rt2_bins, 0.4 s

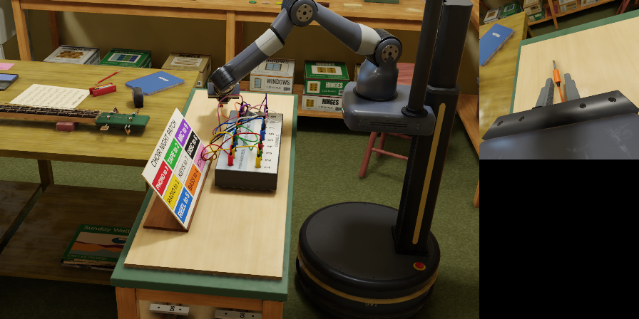R 614 62 59, 9 -76 -64, -99 -12 0, 24. Base. Camera 362 2149 998, 8 -87 -49, -99 -10 2

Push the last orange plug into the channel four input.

0 133 117 122 128 128 128 200 128 128 128
